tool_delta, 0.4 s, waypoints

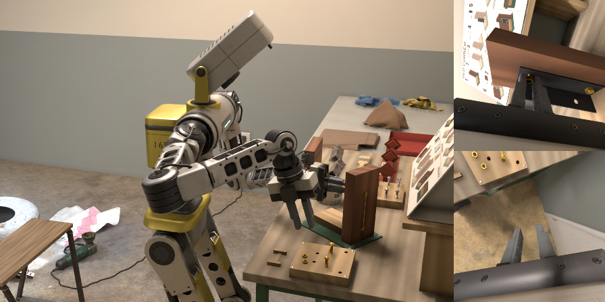R 184 614 1212, 30 95 -7, 85 -30 -43, 24. L 370 682 1585, 87 1 -49, -2 100 -1, 12. Base. Camera 1667, 0 33 94, 100 0 0

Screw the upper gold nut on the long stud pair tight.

R500500500 L500501500525500556496 B500500500
